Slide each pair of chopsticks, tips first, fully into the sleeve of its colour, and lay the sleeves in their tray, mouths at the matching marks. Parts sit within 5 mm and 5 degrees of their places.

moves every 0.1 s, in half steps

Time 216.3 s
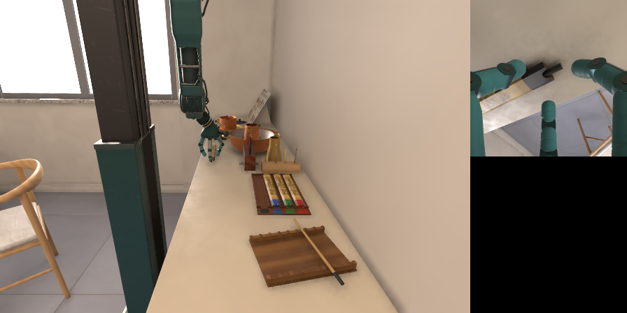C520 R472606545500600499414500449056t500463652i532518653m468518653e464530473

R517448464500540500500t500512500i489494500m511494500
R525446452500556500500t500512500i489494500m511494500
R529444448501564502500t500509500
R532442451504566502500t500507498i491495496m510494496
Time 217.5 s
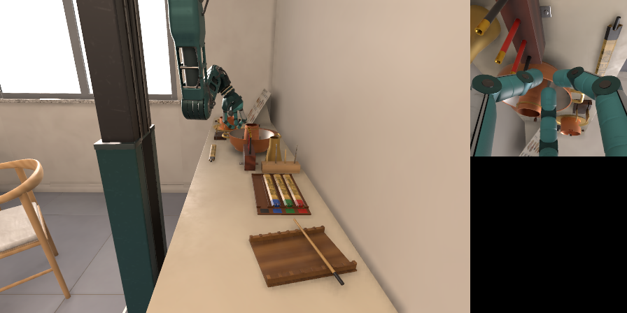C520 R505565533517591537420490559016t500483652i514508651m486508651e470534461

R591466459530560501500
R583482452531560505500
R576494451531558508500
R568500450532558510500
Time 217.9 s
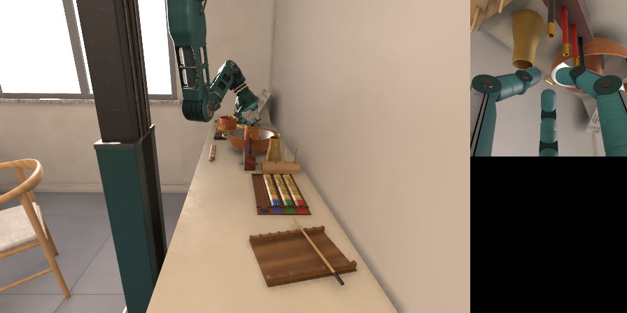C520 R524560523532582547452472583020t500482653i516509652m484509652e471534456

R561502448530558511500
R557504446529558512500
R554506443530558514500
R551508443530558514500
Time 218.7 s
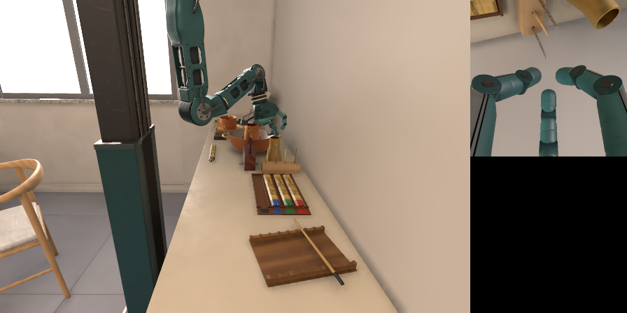C520 R546563499557571542532434568020t500482653i516509652m484509652e470535449

R534518426524560516500
R531520423524560516500
R529520420523560515500
R524520424520558514500
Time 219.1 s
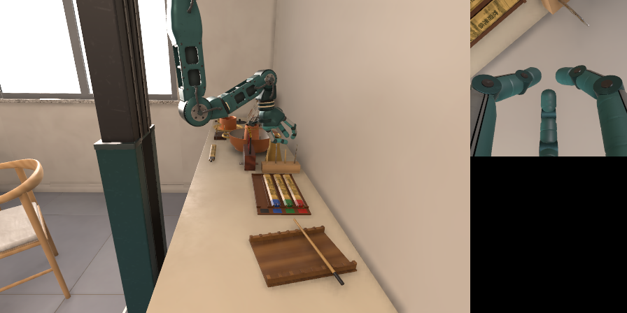C520 R553567482564571528563430535020t500482653i516509652m484509652e469535448

R515512450513536510500
R506504482504514505500
hold
R500500503
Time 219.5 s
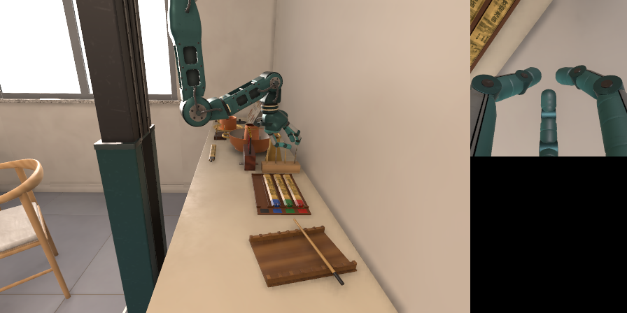C520 R555568476565573521571432519020t500482653i516509652m484509652e470535447

hold
hold
R508508464510524505500
R515518429518550511500
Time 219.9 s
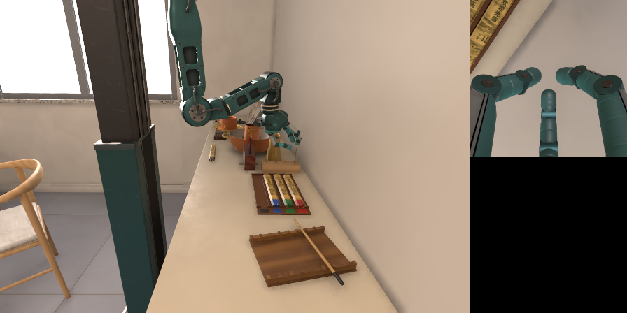C520 R555569475565573521571432519020t500482653i516509652m484509652e470535447

R515522410521562516500
R513522410521562516500
R508522414520562514500
R504522415520562514500
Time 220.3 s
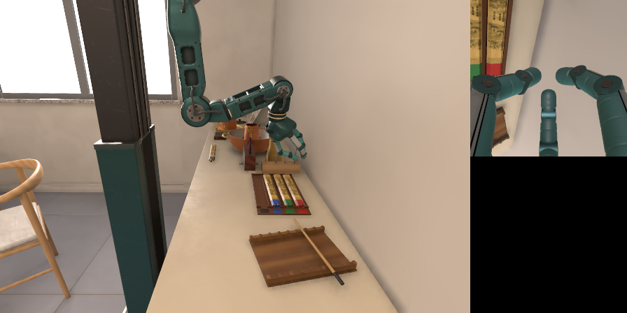C520 R558574454561579502576442470020t500482653i516509652m484509652e472535446

R501522418521562516500
R496522419521562516500
R490522421520560517500
R489522423520560517500
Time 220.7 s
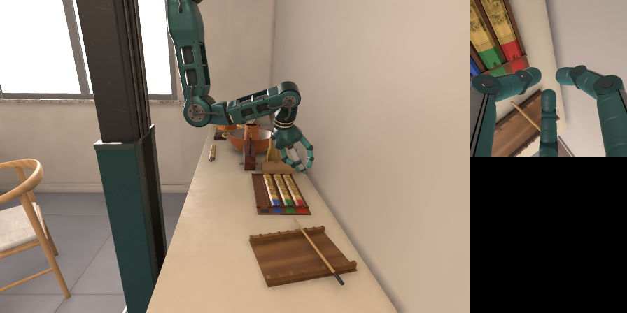C520 R556579437550586490559458431020t500482653i516509652m484509652e475534445

R483522425521560519500
R479522429521562519500
R475522434523560520500
R472522440523560520500
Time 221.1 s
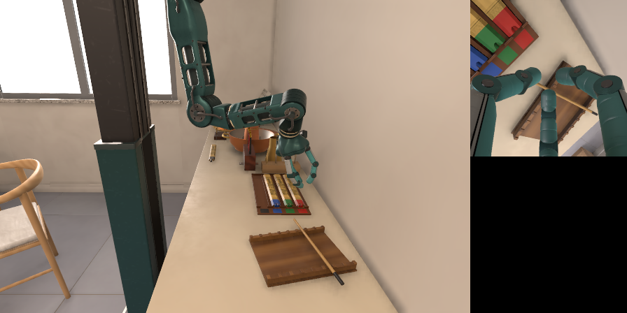C520 R552584422532594487527478406020t500482653i516509652m484509652e479534441

R469522442521558521500
R466522448521558524500
R467520452521558524500
R469520455520560523500
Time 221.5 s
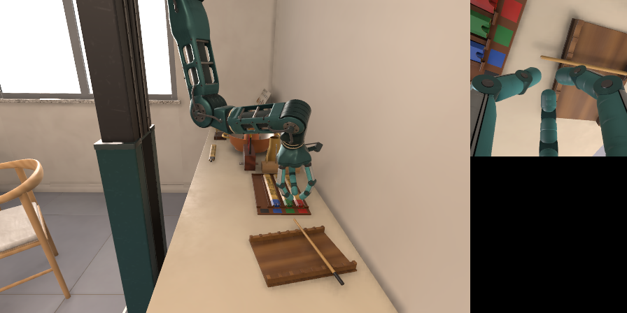C520 R544589411511599493488495401020t500482653i516509652m484509652e482533436

R484520453516562518500
R499520453510564512500
R514520449505566506500
R521520445501566502500
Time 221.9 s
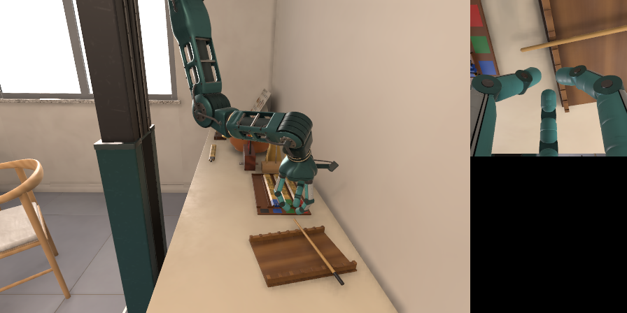C520 R543593401500600501444500417020t500482653i516509652m484509652e484531430

R527520443498566501500
R528520444497566500500
R528518444499566498500
R525518447499562498500
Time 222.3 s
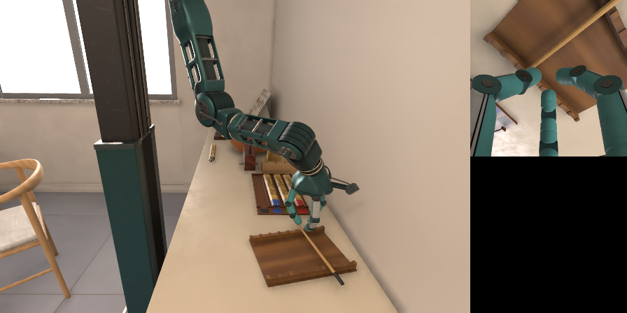C520 R548597390499600501415500447020t500482653i516509652m484509652e487530426

R522516458499550498500
R515514471499536498500
R508508485499518498500
R503502495497506500500
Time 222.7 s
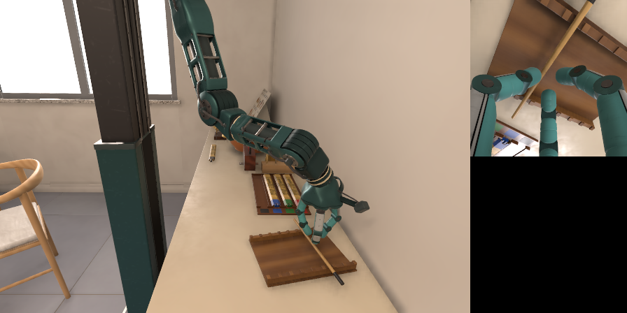C520 R552600382500600501402500478020t500482653i516509652m484509652e489529424

R500500500
hold
R500502500
R500518500
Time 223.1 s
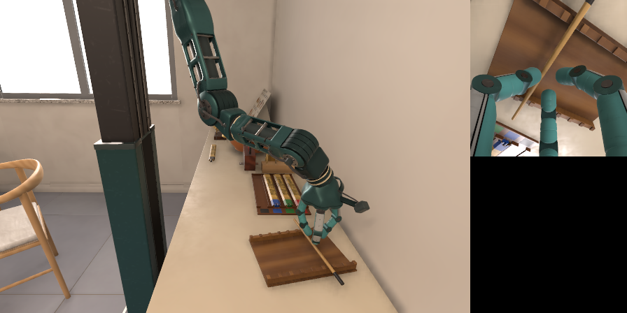C520 R552600382500600500402500479020t500482653i516509652m484509652e489529424

R500532500
R500536500
R500528500
R500514500
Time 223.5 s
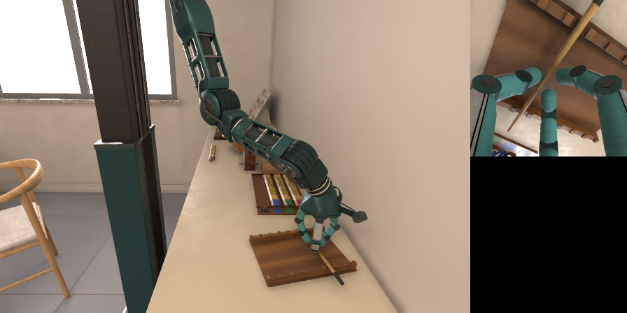C520 R552607382500600500402500478020t500482653i516509652m484509652e490528423

R500504500
hold
hold
Rt500513497i495497501m505497501
hold
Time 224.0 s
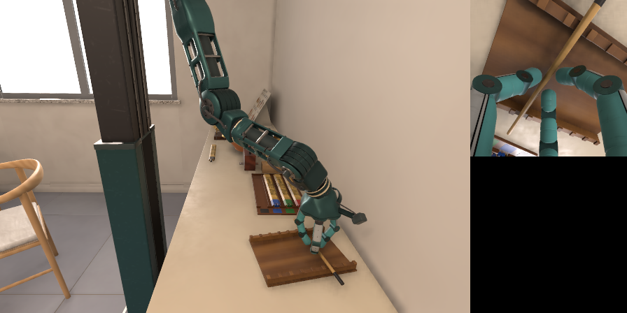C520 R552607382500600500402500478017t500485652i515509653m485509653e490528422

Rt500513496i494496499m506496499
Rt500513495i495497499m505497499
Rt500513495i493496498m506496498
Rt500512495i492495497m508496497
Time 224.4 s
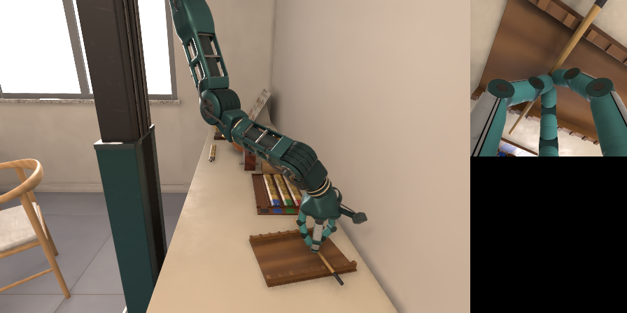C520 R552607382500600500402500478003t500497650i511506654m489506654e490528422

Rt500514494i490494495m510494496
Rt500515492i489494494m511493494
Rt500516490
Rt500513492i491495495m510494494
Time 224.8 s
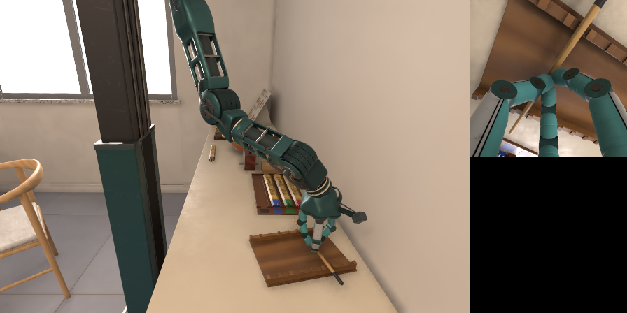C520 R552607382500600500402500478002t500497651i511506655m489506655e490528422

hold
hold
R498482501
R497460505500494500500
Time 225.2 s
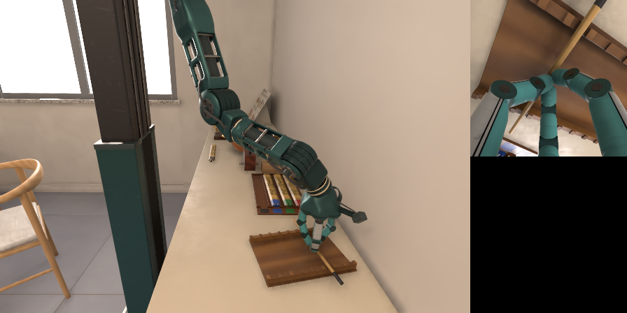C520 R552606382500600500402500478002t500497651i511506655m489506655e490528423

R490452519500472500500
R477462535500450500500
R471472543500438500500
R471480546501434502500
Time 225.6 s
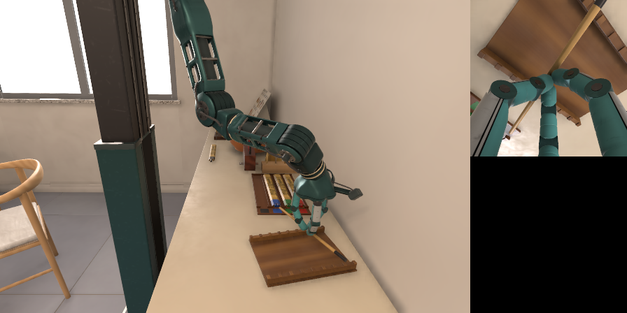C520 R548597388501600499413500450002t500497651i511506655m489506655e486530426

R472484545501434502500
R475484545500434500500
R477484544499434498500
R483484541497436497500
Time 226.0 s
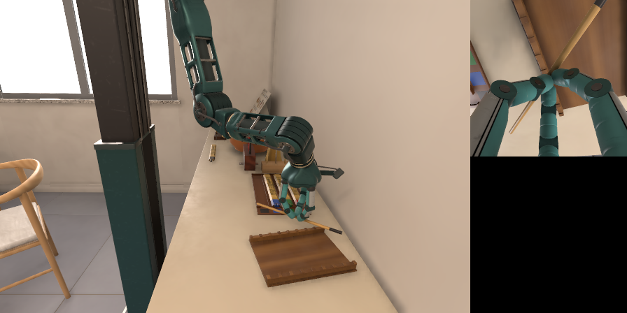C520 R543594397501600499446500416002t500497651i511506655m489506655e485531429

R495484534491438492500
R509486529484438487500
R521486524480440483500
R528486523477442480500
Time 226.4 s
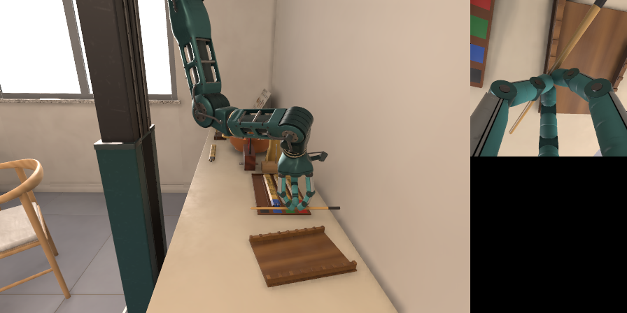C520 R544590404512599491488492401002t500497651i511506655m489506655e483532433

R531484526476444481500
R529484531474444482500
R526484533474442482500
R521484534474442485500
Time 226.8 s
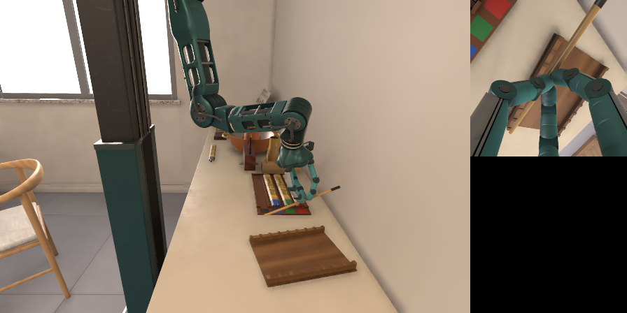C520 R550587409531593482526473407002t500497651i511506655m489506655e481533438

R518484537473442487500
R515484539474442488500
R511484541474440491500
R510484542474440494500
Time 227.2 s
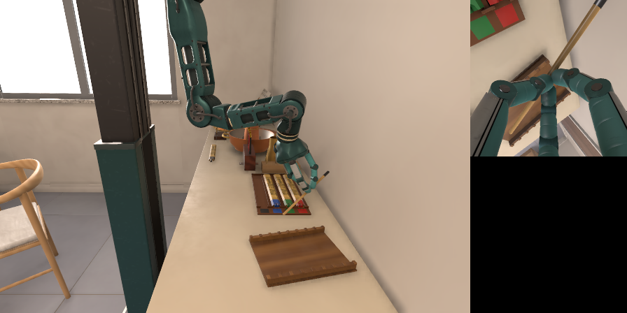C520 R554583417547586481558454433002t500497651i511506655m489506655e477534442

R507484544474440494500
R502484546474440494500
R498484549473440497500
R495484549473440499500
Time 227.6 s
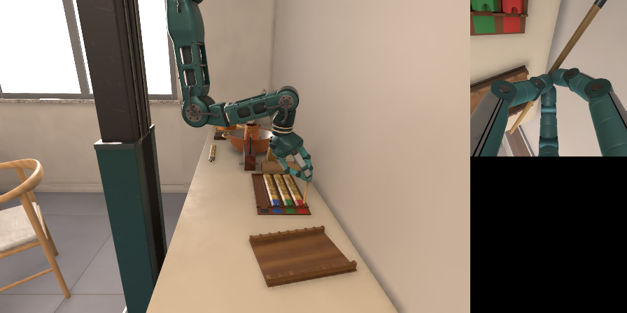C520 R555580427557581488577442474002t500497651i511506655m489506655e473535445

R492484552473440499500
R487486553474440501500
R484486556474440501500
R485486553477444501500
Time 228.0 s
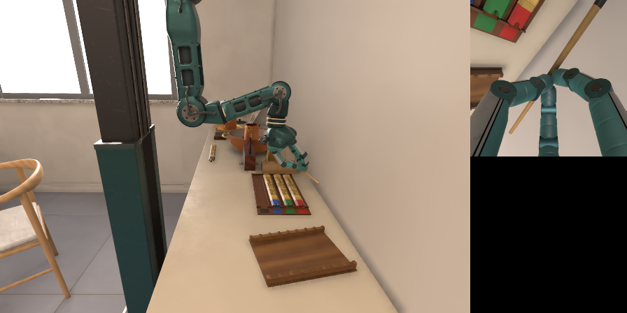C520 R553577439560580498579442520002t500497651i511506655m489506655e468535446

R490490535486464502500
hold
R501500502500498500500
hold
